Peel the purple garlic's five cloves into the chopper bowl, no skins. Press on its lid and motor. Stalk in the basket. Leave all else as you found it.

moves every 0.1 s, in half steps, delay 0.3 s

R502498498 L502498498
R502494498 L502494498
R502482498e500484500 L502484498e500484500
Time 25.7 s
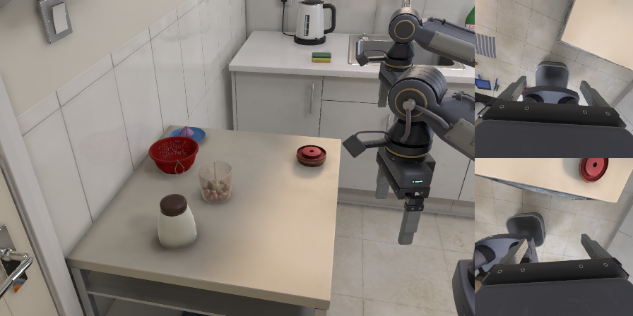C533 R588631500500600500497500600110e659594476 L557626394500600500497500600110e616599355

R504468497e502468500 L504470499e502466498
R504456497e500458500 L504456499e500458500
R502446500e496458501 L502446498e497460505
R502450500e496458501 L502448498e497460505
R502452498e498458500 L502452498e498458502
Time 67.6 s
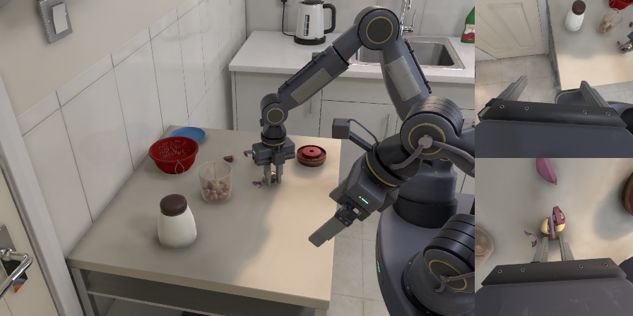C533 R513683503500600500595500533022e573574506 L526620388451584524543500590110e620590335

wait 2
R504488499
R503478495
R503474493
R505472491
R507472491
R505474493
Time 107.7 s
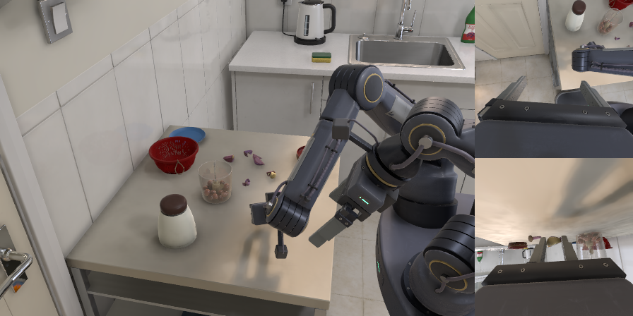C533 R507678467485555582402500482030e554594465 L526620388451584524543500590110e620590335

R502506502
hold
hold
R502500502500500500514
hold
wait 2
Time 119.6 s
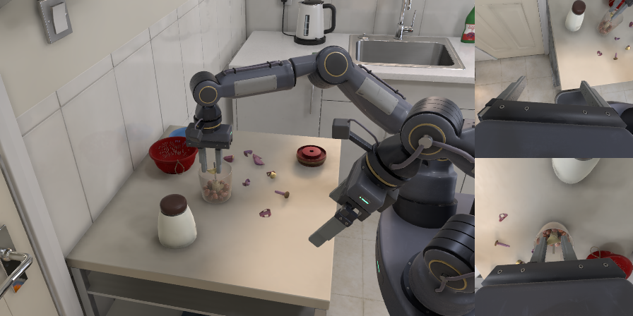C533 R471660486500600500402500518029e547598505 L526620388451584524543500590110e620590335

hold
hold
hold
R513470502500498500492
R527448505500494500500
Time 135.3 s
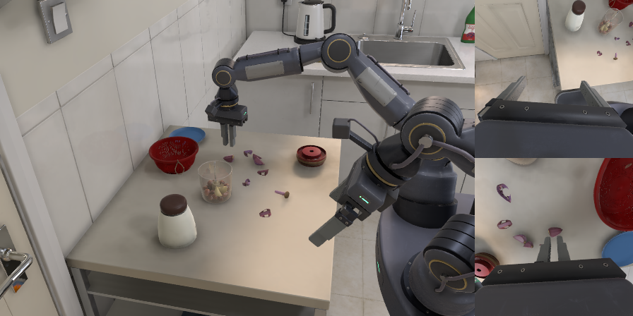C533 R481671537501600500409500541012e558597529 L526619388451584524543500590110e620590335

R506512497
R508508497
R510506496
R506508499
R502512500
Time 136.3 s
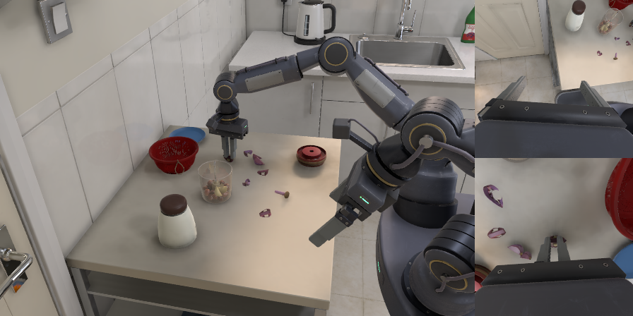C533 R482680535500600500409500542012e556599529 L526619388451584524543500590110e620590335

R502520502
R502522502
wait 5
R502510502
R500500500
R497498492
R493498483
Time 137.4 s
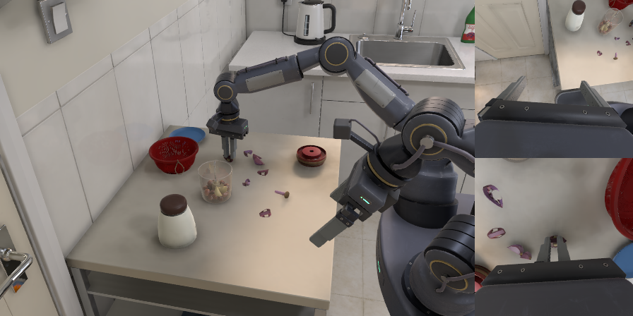C533 R482680535500600501409500542012e556599529 L526620388451584524543500590110e620590335

R492500477
R492504477
R492506477
R492504479498502500534
R495490485
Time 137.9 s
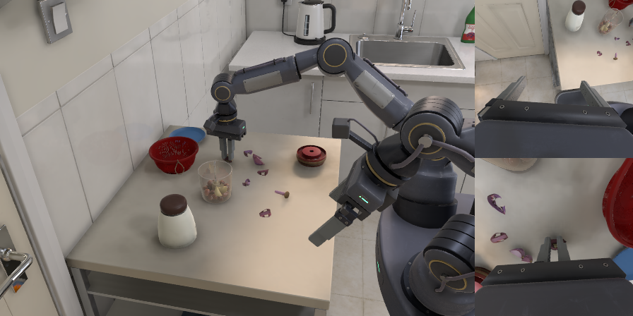C533 R480679532500600500409500542012e555600528 L526619388451584524543500590110e620590335

R499474494
R511466516
R520470535
R517480529
R508492513
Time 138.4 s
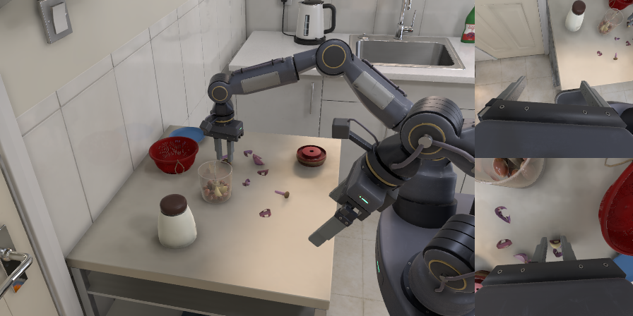C533 R478677528500600500409500543034e554600526 L526619388451584524543500590110e620590335

hold
hold
hold
hold
hold
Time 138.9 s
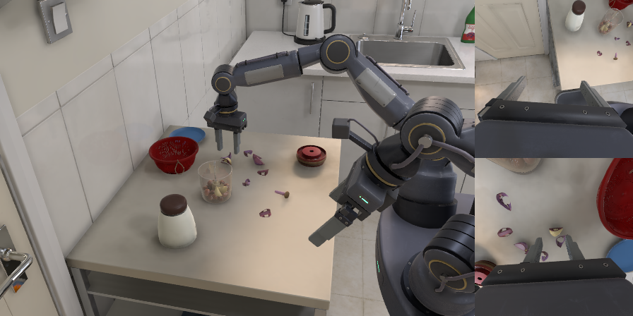C533 R481673533500600499410500543046e557597528 L526619388451584524543500590110e620590335

R498506500499484496497
R496512501499470494500
R494514503497466492500
R494514503497466492500
R496516501499466492500
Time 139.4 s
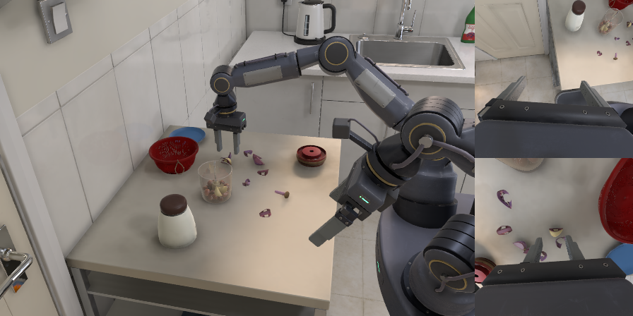C533 R480674533502600499406502535046e556599528 L526619388451584524543500590110e620590335

R498518500501468492497
R498526500499482496500
R498532500
R502522502
R502508502
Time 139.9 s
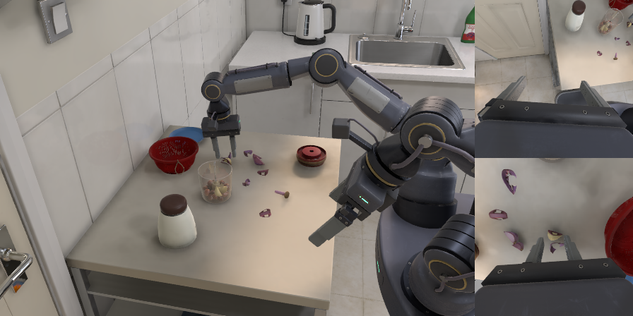C533 R479679534510600499401510506040e550606527 L526619388451584524543500590110e620590335

hold
R502498500500500500497
R502498500500500500496
hold
R502498500500500500497
hold
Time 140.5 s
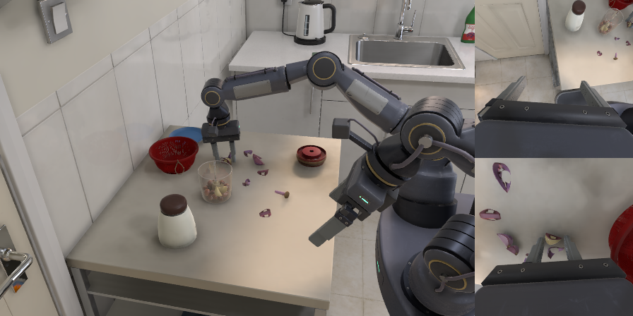C533 R479683534510600499401510505040e549609527 L526619388451584524543500590110e620590335

R502498500500500500497
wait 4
R502500500500500500496
hold
hold
hold
R502500500500500500509
hold
hold
hold
R502500502500500502509
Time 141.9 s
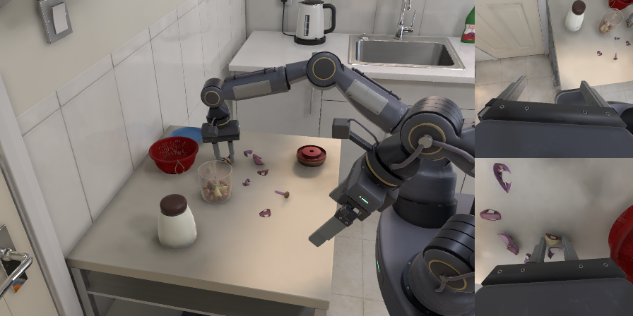C533 R479683534510599499401510505032e549609527 L526620388451584524543500590110e620590335

hold
R502500500500500500509
hold
hold
hold
hold
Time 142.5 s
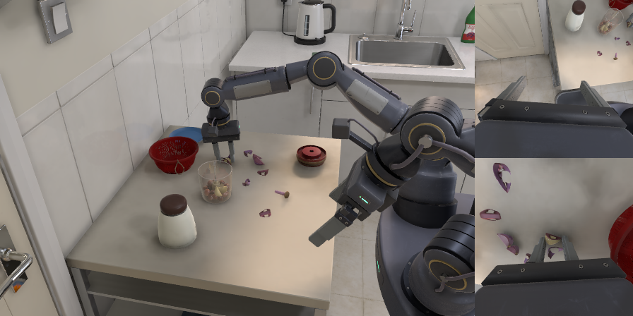C533 R479683534510600499401510505032e549609527 L526620388451584524543500590110e620590335

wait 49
R502490502
R502480502
R502470500
R502466500
R502476500
R502490500
hold
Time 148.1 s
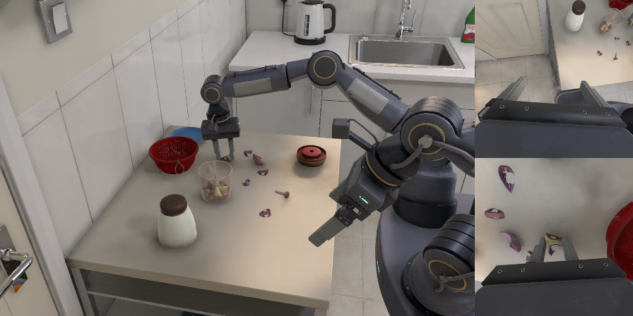C533 R479680534510600499401510505032e550607527 L526620388451584524543500590110e620590335

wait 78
R502498500500500500507
hold
hold
hold
R502498502
hold
hold
R502498500
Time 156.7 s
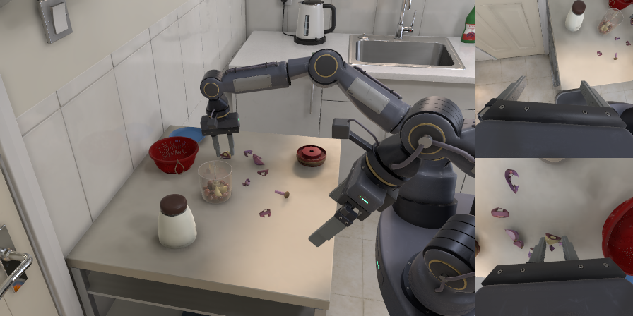C533 R479677534510600499401510505032e550607526 L526620388451584524543500590110e620590335

hold
hold
hold
hold
hold
hold
hold
hold
hold
hold
hold
hold
hold
hold
hold
hold
hold
hold
hold
hold
hold
hold
hold
hold
hold
hold
R502498500500500500506
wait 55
R502498500500500500505
hold
hold
hold
hold
hold
hold
hold
hold
hold
hold
hold
hold
hold
hold
hold
hold
hold
hold
hold
hold
hold
hold
hold
hold
hold
hold
hold
hold
hold
R502510502500500502490
R502520502
R502516502500500500500
R502506500
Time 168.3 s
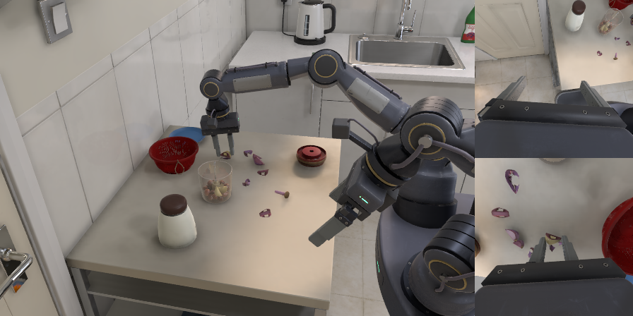C533 R478677534510599499401510505031e550607526 L526620388451584524543500590110e620590335

hold
hold
hold
R502498500500500500504
hold
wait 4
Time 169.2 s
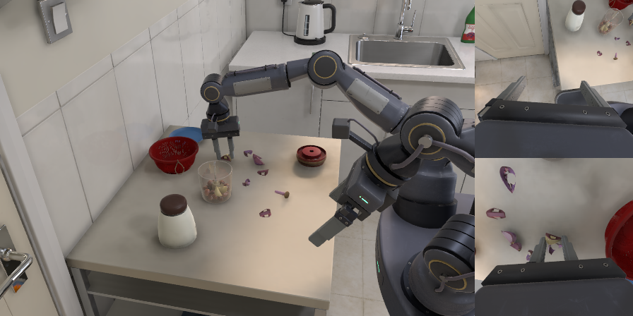C533 R479680534510600499401510505031e550607527 L526620388451584524543500590110e620590335

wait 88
R496504490500500500509
R493510481
R495514483
R498514490500500502512
R499508496
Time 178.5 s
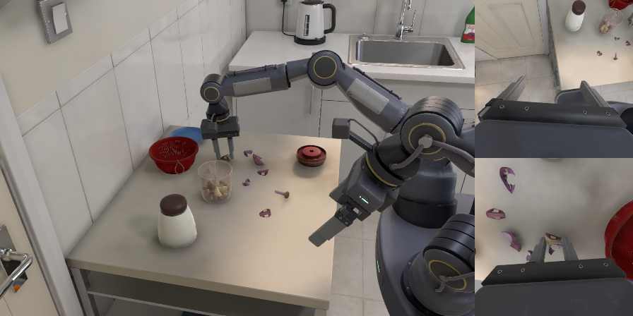C533 R478680533510599499401510505031e549608526 L526619388451584524543500590110e620590335

R502498500500500500497
R502478500500502500500
R502458500500504502500
R504458499501516504500e513484506
R504470501499528506497e516482509
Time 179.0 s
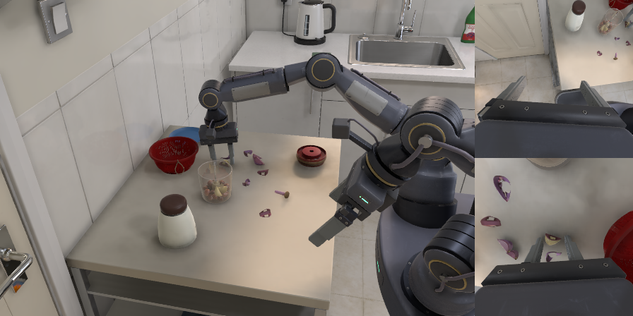C533 R477683531510600500401510505043e548609525 L526620388451584524543500590110e620590335

R505478503501532508500e517478507
R504478501501532508497
R506478501501532508500
R505478503503530508497
R504486501503520504500
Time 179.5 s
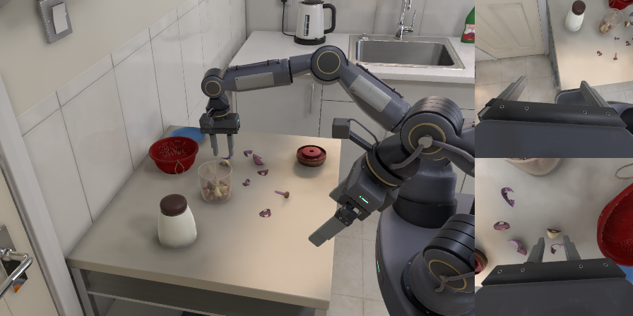C533 R477674531505600499403505522037e552604526 L526619388451584524543500590110e620590335

R502494500500506502497
hold
R502498502500500500497
hold
R502500500500500500497
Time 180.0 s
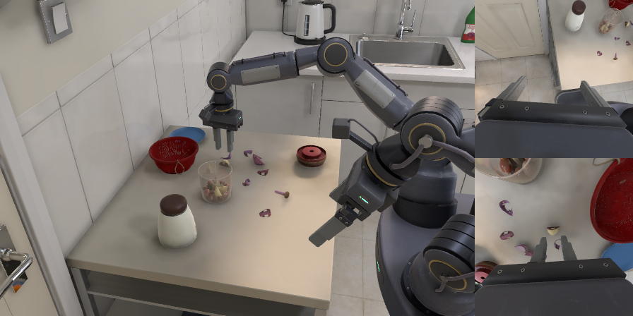C533 R478671531500600500409500542028e555599526 L526620388451584524543500590110e620590335

hold
R502498500500500500497
hold
R502498500500500500497
hold
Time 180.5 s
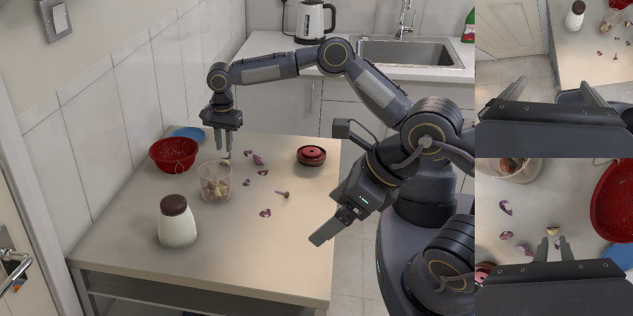C533 R478671531500600500409500542022e555599527 L526620388451584524543500590110e620590335

R502500500500500500497
hold
R502498502500500500497
hold
R502498500500500500497
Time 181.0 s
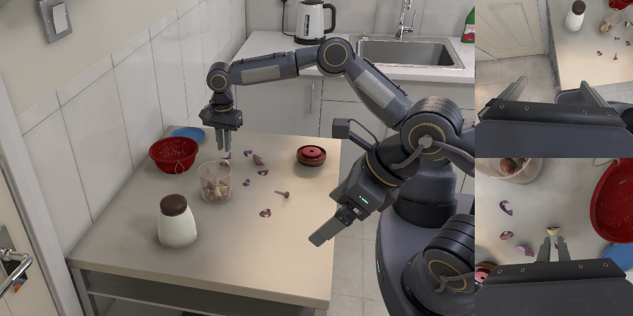C533 R478671531500600500409500542013e555599526 L526620388451584524543500590110e620590335

hold
R504506501500498502500
R509526503500494502500
R513540504500492500500
R508536501
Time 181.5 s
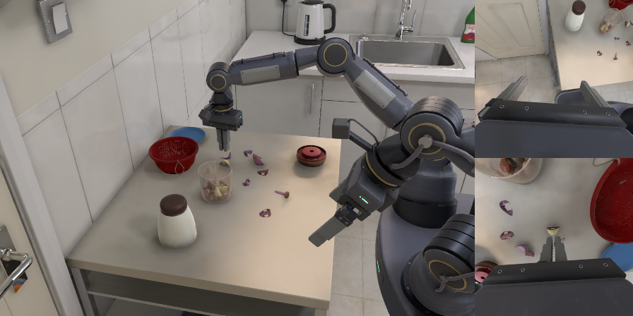C533 R478671531501600500409501542005e555599526 L526620388451584524543500590110e620590335

R504526499500498500505
R502516500500498500505
R502512502500500500505
R502510502500500500505
R502510500500500500497
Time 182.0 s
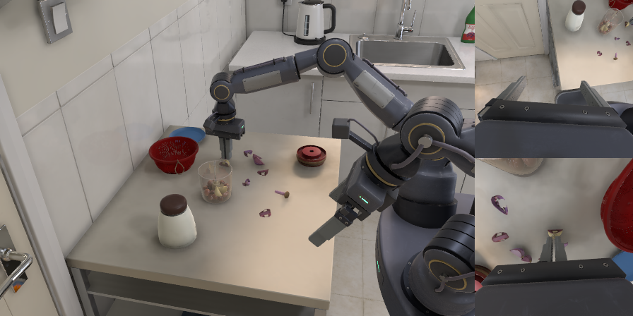C533 R479679531500600500408500538005e555600528 L526620388451584524543500590110e620590335

R502514500
R502516500
R504516501
hold
R504518499
